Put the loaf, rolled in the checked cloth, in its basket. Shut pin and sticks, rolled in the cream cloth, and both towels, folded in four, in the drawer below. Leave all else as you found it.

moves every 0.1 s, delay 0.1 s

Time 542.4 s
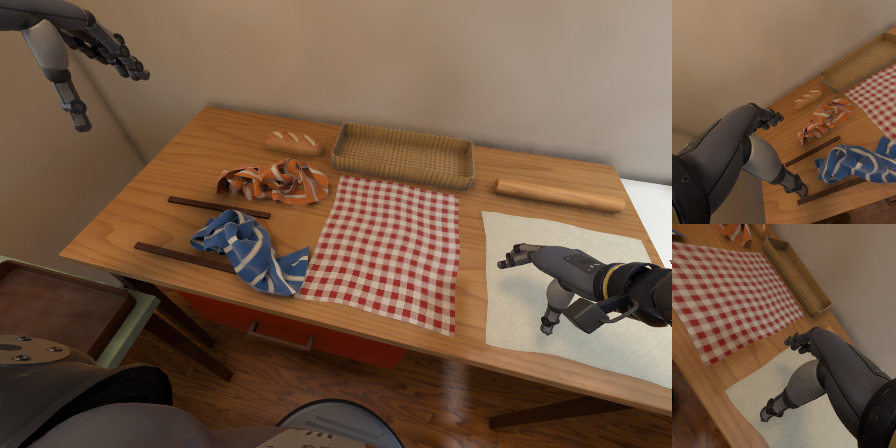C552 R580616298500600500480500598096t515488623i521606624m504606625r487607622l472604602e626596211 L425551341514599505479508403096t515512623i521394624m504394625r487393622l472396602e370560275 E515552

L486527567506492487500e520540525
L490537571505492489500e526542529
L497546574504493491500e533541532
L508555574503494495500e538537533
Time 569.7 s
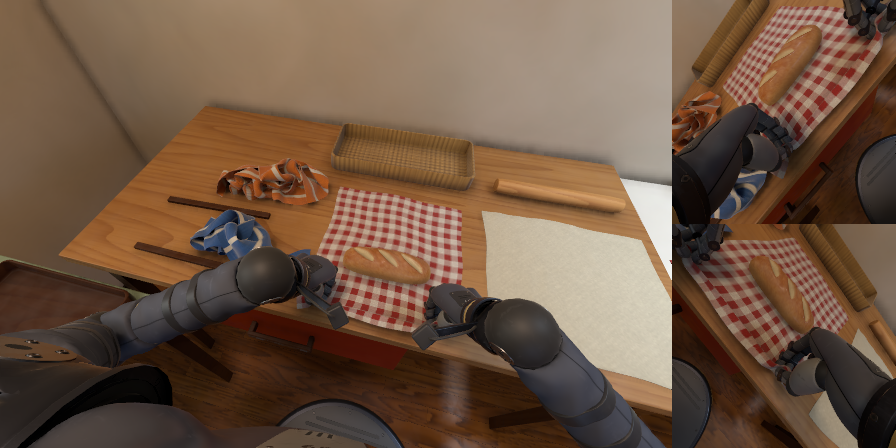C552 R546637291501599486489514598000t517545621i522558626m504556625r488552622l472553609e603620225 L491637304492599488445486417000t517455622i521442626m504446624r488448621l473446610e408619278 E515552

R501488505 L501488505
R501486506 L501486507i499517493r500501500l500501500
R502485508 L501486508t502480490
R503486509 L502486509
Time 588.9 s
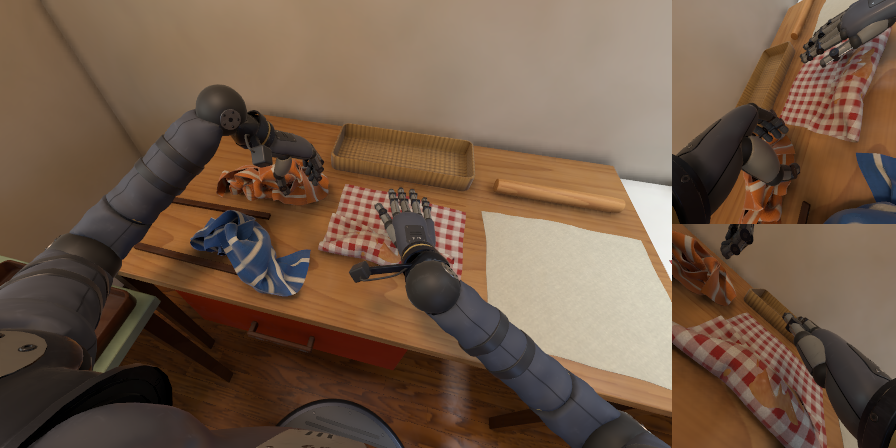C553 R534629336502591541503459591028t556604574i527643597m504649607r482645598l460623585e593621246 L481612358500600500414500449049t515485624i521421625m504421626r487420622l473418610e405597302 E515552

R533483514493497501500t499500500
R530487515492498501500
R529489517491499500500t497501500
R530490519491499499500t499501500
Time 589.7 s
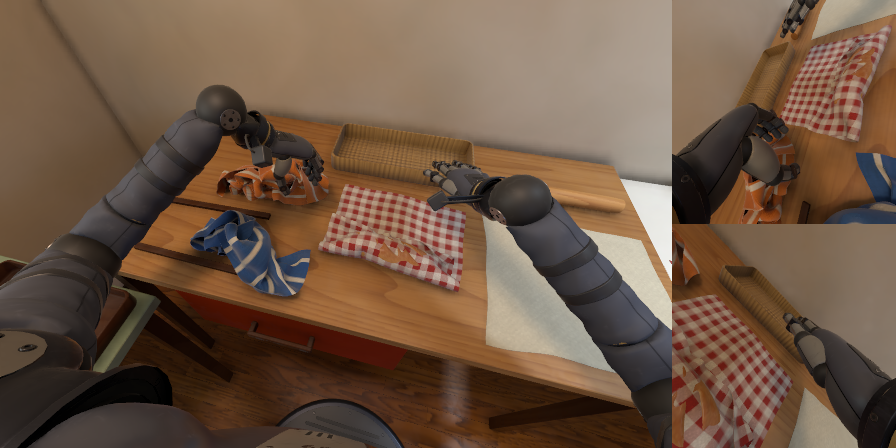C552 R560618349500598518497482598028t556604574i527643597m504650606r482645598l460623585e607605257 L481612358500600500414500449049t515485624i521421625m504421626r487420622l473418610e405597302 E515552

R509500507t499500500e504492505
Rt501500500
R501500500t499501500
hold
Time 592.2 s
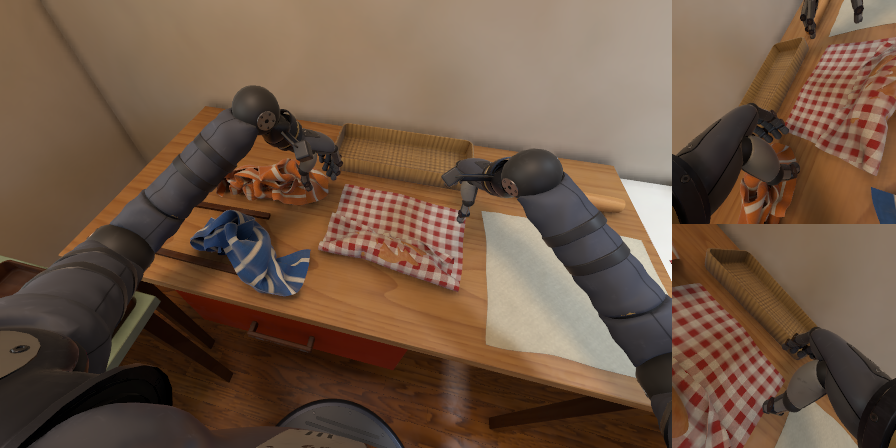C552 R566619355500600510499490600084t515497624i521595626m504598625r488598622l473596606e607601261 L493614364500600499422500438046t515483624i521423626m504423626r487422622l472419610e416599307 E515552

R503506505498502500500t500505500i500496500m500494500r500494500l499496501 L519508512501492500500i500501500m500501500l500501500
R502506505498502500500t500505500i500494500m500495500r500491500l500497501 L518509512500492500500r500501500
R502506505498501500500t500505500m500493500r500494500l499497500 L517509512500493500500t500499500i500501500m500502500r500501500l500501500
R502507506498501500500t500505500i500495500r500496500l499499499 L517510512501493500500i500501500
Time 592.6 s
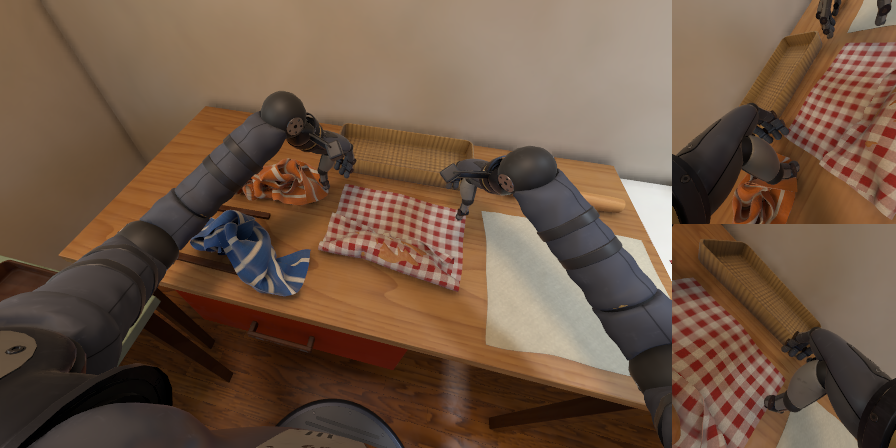C552 R567622357500600507502493600071t515503624i521589625m504590625r488591622l473587610e606600263 L501618370500600499429500429043t515482624i521424626m504424626r487423622l473421609e425601310 E515552

R503507507498501500500t500506500i500495500m500495500r500495500l499500499 L517511513501493500500t500498500i500501500r500501500l500502500
R503508507498502500500i500495500m500495500l499502498 L518513514500493500500t500495499i500503499m500502499r500501500l500501500
R503509508498502500500t500506500i500495500m500495500r500494500l499501498 L518514515500493500500t500498500i500502500m500501500r500502500l500502500
R503511509498501500500i500495500m500495500r500495500l500507498 L517515515501494500500i500501500m500501500l500501500
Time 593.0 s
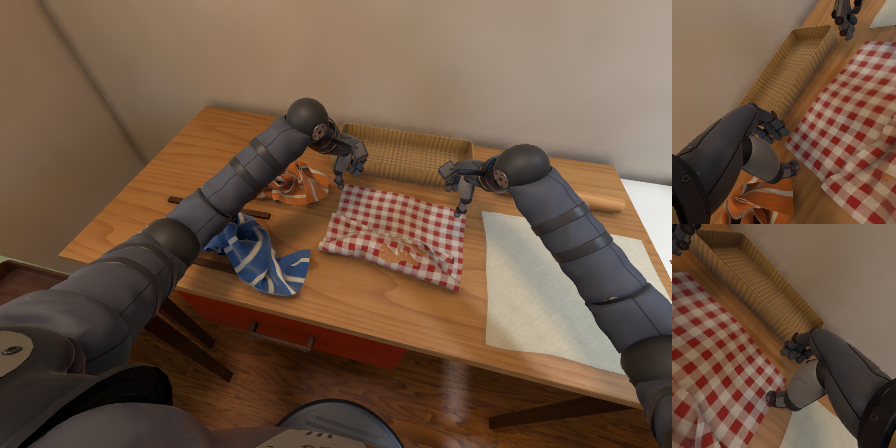C552 R569625360500600504504496600058t515510624i521582625m504584625r488584622l473584611e604600265 L509622375500600499437499422039t515480624i521426625m504426625r488425622l473423609e433602312 E515552

R504512508498501500500t500506500i500495500m500495500r500495500 L515517514501494500500m500501500l500501500
R503513506i500495500m500495500r500495500 L511518510500494500500r500501500
R501514504499501500500t500504500i500495500m500495500r500495500 L507519506500494499500
R500517502499501500500t500504500i500497500m500496500r500496500 L503520503501496499500
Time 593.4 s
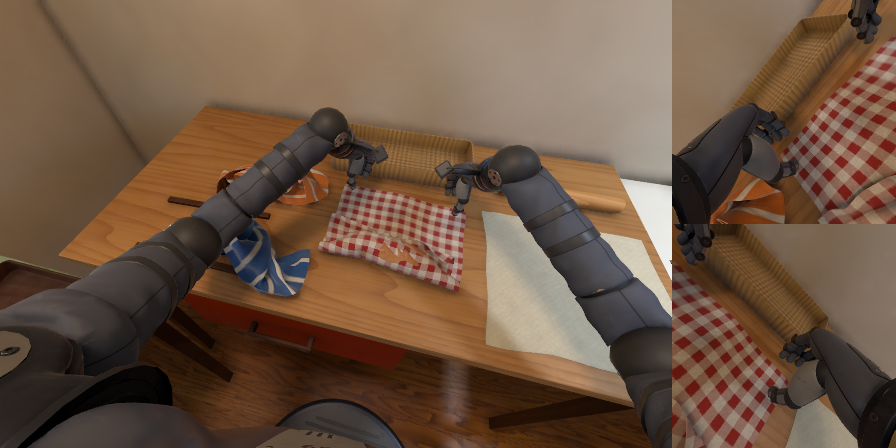C553 R570630363500600501506499600045t515516624i521576625m504577625r488578622l473591609e602601267 L515630381500600499444499417038t515480624i521427625m504427625r488426622l473424609e441602312 E515552

R500519500t500501500i500499500m499500500 L501521501
R500517500t500506499i500496499m500498499 L500517500
R500513500t500501500i500499500m500499500l500499500 L500513500
R500508500t500506499i500497500m500498500l500490500 L500508500
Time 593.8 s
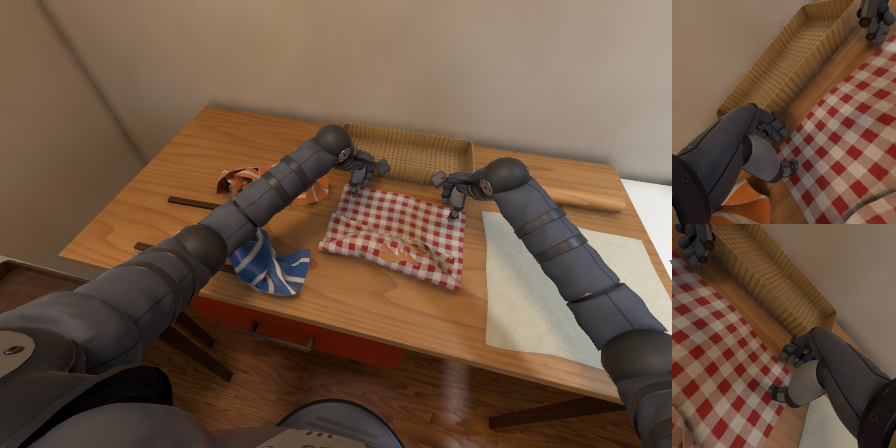C552 R570638363500600500507500600038t515520624i521572625m504574625r488574622l473591609e600603266 L516638382501600500447500415038t515480624i521427625m504427625r488427622l473424609e443605310 E515552

Rt500499500i500502500l500489501
Ri500502500l499491500
Rl500494500
hold
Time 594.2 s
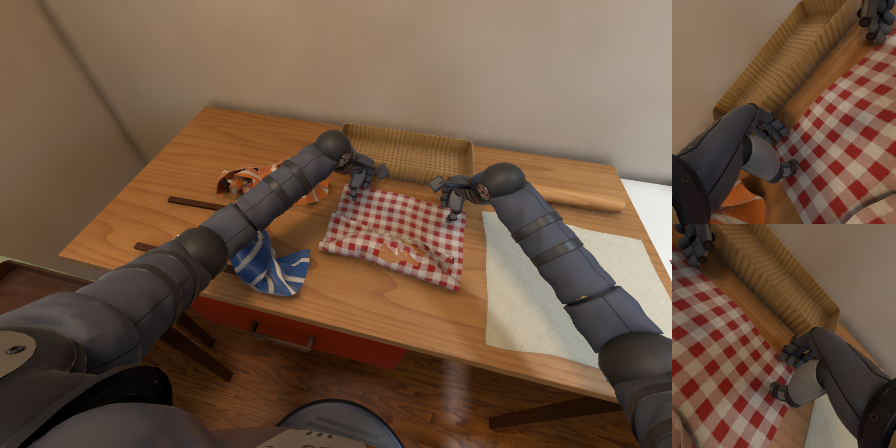C552 R570640363500600500506500600035t515522624i521572625m504572625r488574622l472579610e600604266 L516640382501600500447500415038t515480624i521427625m504427625r488427622l473424609e443606310 E515552

R500501500
R500502500 L499501500
R500503499
R500503499 L500502500
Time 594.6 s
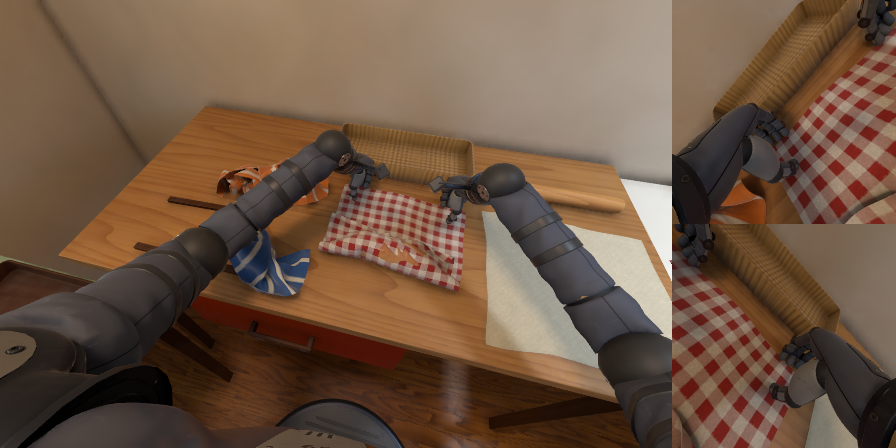C552 R570640364500600500507500600037t515521624i521573625m504572625r488574622l473576609e599604266 L516640382501600500447501415038t515480624i521427625m504427625r488427622l473424609e442606310 E515552

R500503500
R500504500t500501500i500498500m500498500r500497500l500498500 L500502499t500497500i500502500m500502500r500503500l500503500
Rt500507499i500497500r500494500l500494500 L500502500t500494499m500501500r500505500l500506500
Rt501518496i500492498m500496499 L500503500t500498500m500501500r500502500l500502500
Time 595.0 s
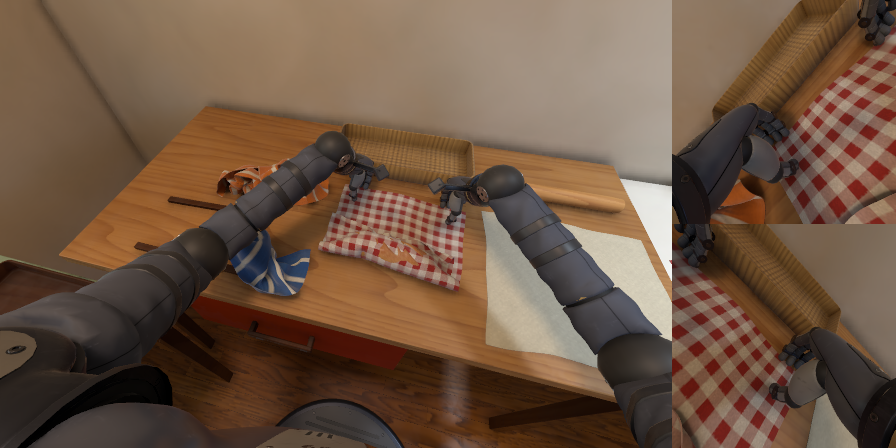C552 R570641364500600500506500600037t515520624i521572625m504572625r488573622l473575609e599604266 L516641382501600500447501415037t515479624i521427625m504427625r488427622l473425609e443606310 E515552

Rt502527492i500486497m500493498r500496500l500496500 Lt501493499i500504500m500502500r500504500l500504500
Rt502522493i500487497m500493498r500497500l500497500 Lt501484496i500509498m500505499
R500503500t499486504i500506502m500503502r500503500l500503500 Lt502478493i500512497m500506498r500503500l500504500
R501503500t498481507i500508503m500503503r500501500l500501500 Lt501483495i500510498m500506499r500503500l500503500
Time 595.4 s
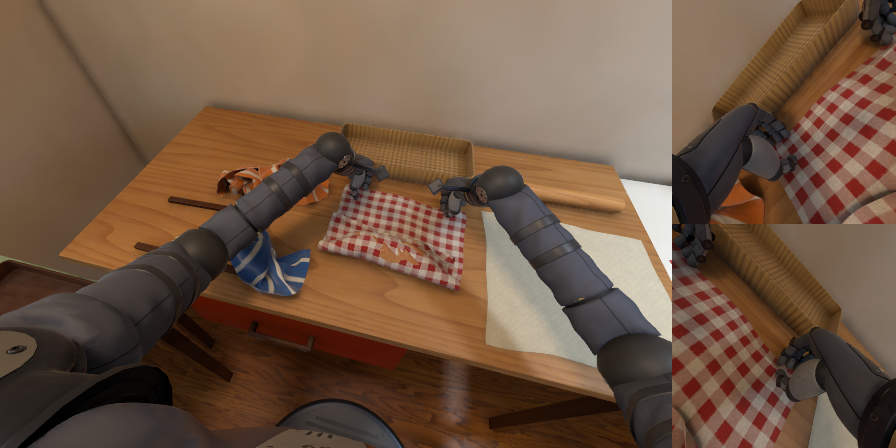C552 R570641364500600500506500600002t517545618i521560623m504565623r488567622l472569609e599604265 L516641382501600501447501415024t516470623i521431625m504430625r488432622l473430609e443606310 E515552

Rt498482506i500509503m500504503 L500502500i500507498m500505499r500503500l500503500
R501505499i500506502 L500502501t500499501i500503500m500503500r500504500l500504500
R501505500t500494501m500503501 Lt499505503i500500501m500501501r500504500l500504500
Rt500493501i500505501 L500503501t499508503i500498501r500504500l500504500
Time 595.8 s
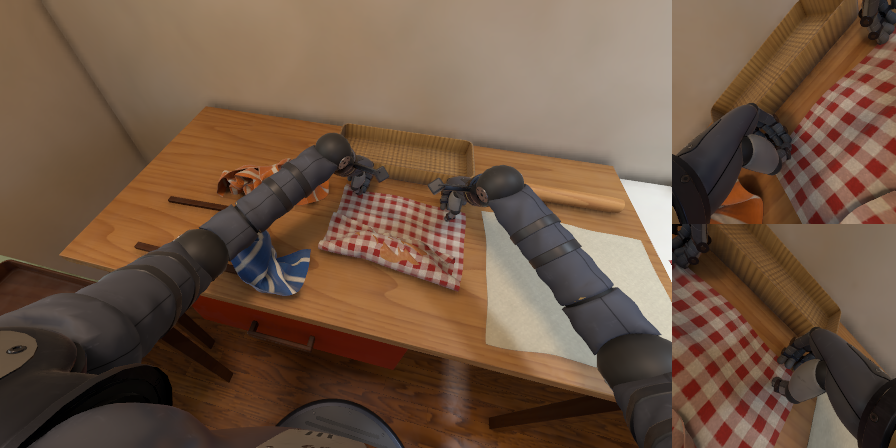C552 R570641364500600501506499600021t515530624i521566625m504566625r488568622l472570609e599604266 L516641382501600500447501415000t517454619i521442623m504437623r488436622l473434609e443606310 E515552

Ri501505501 Lt499507503i500497501r500503500l500503500
R501504500t500493501i501505501 Lt500506502i500497501r500503500
Ri501505501m499503501 Lt500505502i500497502
Rt499498501i500501501m499499501r500497500l500497500 Lr500501500l500501500
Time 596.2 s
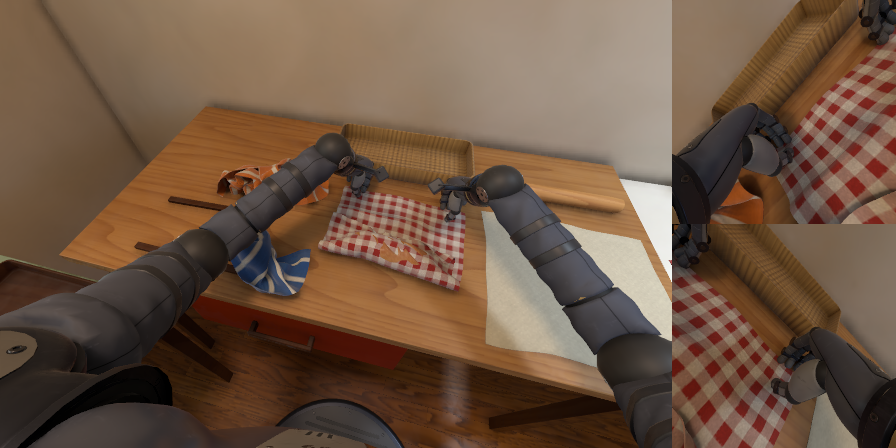C552 R570641364500600501506499600025t515527624i521567625m504567625r488568622l472570609e599604266 L516641382501600501447501415008t516462622i521441623m504438624r488441622l473439609e443606310 E515552

Rt500507499i500497500m500498500r500494500l500494500 Lt500504501i500497501m500499501r500499500l500499500
Rt501518495i499491497m500495498l500494500 L500505500t499506501i500495501m500498501r500496500l500497500
Rt502526491i499486495m501492497r500495500l500495500 Lt499507501r500494500l500494500
L500504500499500501500t499504501i500498501m500500501r500497500l500497500
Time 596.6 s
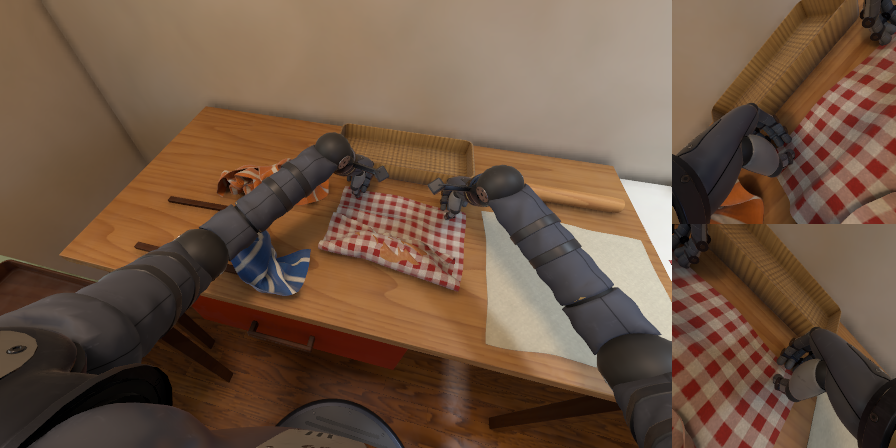C552 R570641364500600500506500600009t516539622i521561624m504564624r488563622l472564609e599604266 L516641382501600501447501415011t515465623i521440624m504437624r488439622l473437609e443606310 E515552

R500503500t501512495i500492498m500496499l500498500 Lt500498500i500499500r500503500l500503500
Rt502510496i500492498m500497500r500498500l500498500 Lt501489497i500504499m500502499
R500503500t502508497r500498500l500498500 Lt502480493i500508497m500504498
R500504500t502508497i500491498m500497500r500497500l500497500 Lt502481492i500509497m500505498l500502500
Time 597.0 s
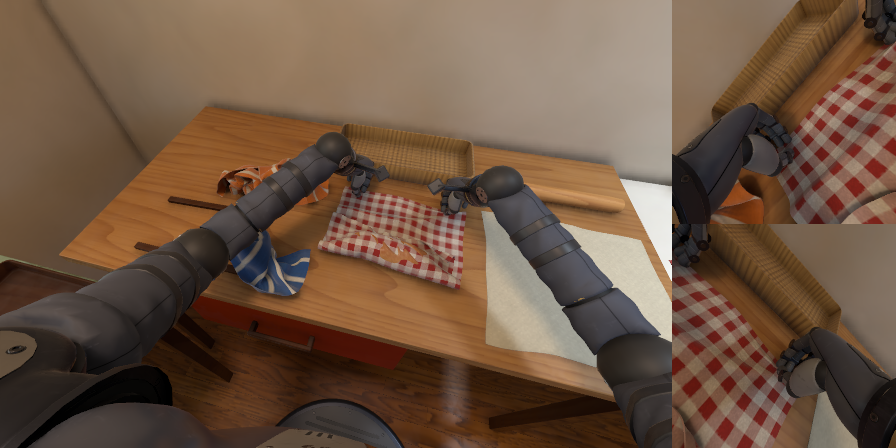C552 R570641364500600500506500600000t516548619i521558623m504558623r488560622l472561609e599604266 L516641382500600500447501415004t516459622i521442624m505438624r488440622l473438609e443606310 E515552

Rt502510496i500490497m500496500r500497500 Lt502486494i500507498m500504499r500501500
Rt502511495i499489496m500496499l501497500 Lt502489495i499508498m500503500r500501500l500501500
Rt502513494i499488496m500496499r500497500l501497500 Lt502489495i499509497m500502500r500502500l500501500
R500501501500500500500 L500501501500500500500t499512506i500499502m499500503r500501500
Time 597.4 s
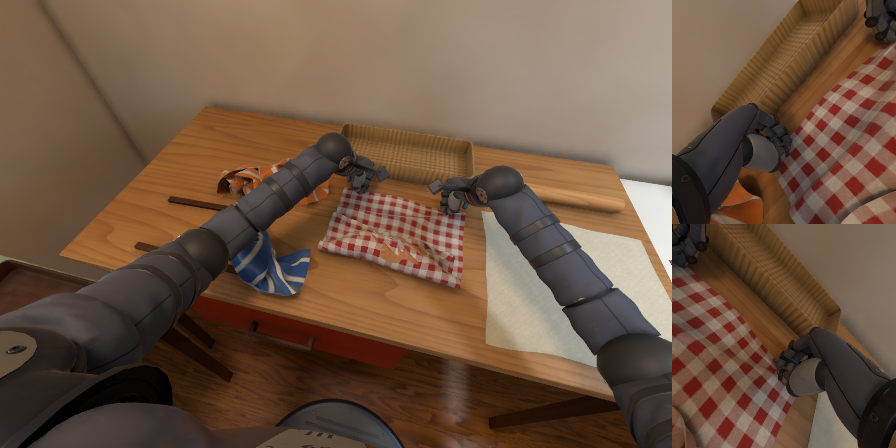C552 R570641364500600501506499600000t516548619i521557624m504556623r488556622l472558609e599604266 L516641382501600500447501415000t516451619i521443623m505443623r488442622l473440609e443606310 E515552

Rm500496499
Rt502514494i500487496r500498500l500499500 Lt500507503i500497501m500497501r500502500l500503500
Rt502515493m500496498l500498500 Lt502488496i500504499m500502499r500505500l500505500
Ri499487495m500496498 Lt503477490i500510496m500505498
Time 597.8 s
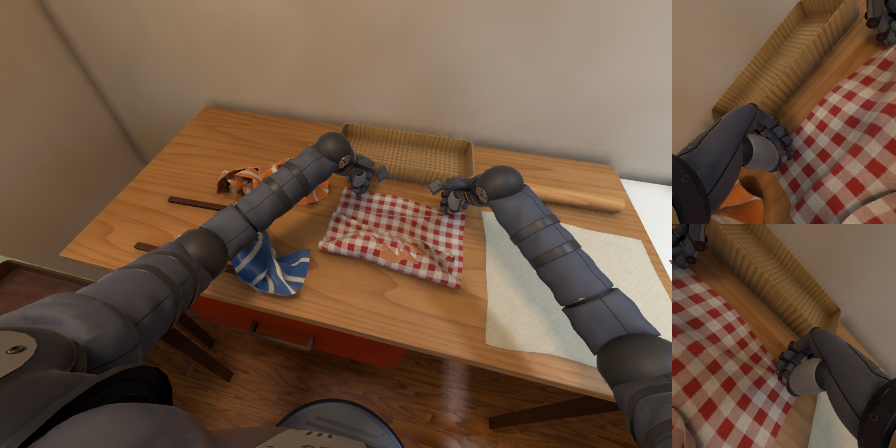C552 R570641364500600501507499600000t516547620i521555625m504554623r488554622l473556609e599604266 L516641382501600501447501415002t515460624i521443624m504443624r488444622l473442609e443606310 E515552

Rt501513494i498488495m500496499r500498499l500498500 Lt503478490i500511496m500506498
Rt501507498i498491497m500497500 Lt500510503i500499501m500498502r500499500l500499500
R501502500t501502500i499494498m500499500 Li499498501r500495500l500495500
Rt501499501i500495499r500499500l500499500 Li499498501
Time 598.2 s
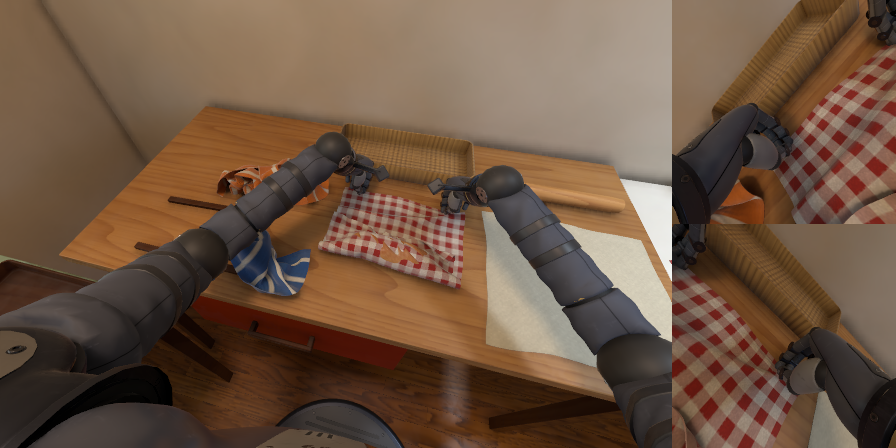C552 R570641364500600501506499600000t515549620i521555625m504554624r488552621l473554609e599604266 L516641382501600501447501415000t515456623i521444625m504445624r488446622l473444609e443606310 E515552

Rt501497502i500496499m501500500 Lt500505501m500498501l500497500
Rt501495502i500497499 Li500498501
Rt501495502i500498499m500501501r500499500l500499500 Lm500497501
Lt500502500
Rt500496502i500499500 Li500497501m500497501
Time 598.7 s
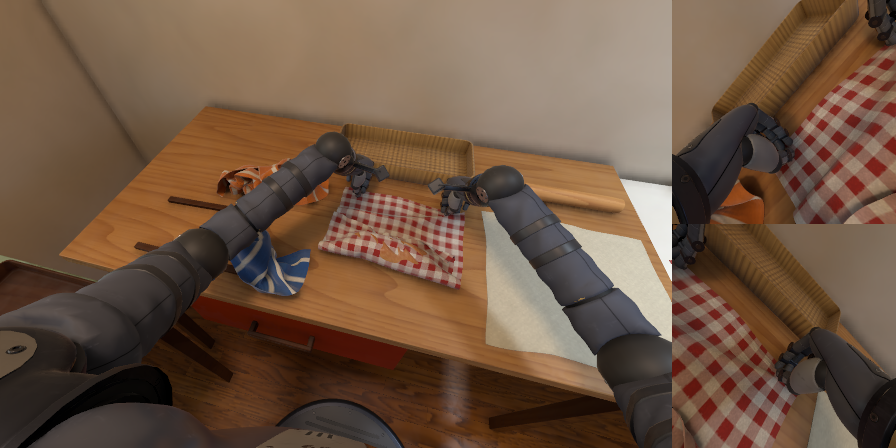C552 R570641364500600501506499600000t515545622i521555625m504555625r488551621l472553610e599604266 L516641382501600501447501415003t515462624i521444625m504444625r488442622l473440609e443606310 E515552

Rt500497501
Lm500497501
R500501500t500498500i500501500r500501500l500501500 L500502501t500502501i500494501m500495501r500498500l500498500
R500499500t500496500i500502500m500502500r500504500l500504500 L500500500t500503501m500495501
R501496500t500492501i500507500m500506500r500509500l500507500 L500497500500499500500t500507501i501490501m500491501r500495500l500495500
R501492499t500491501i500507500m500507500r500511500l500509500 L499493500i501492500m500493500
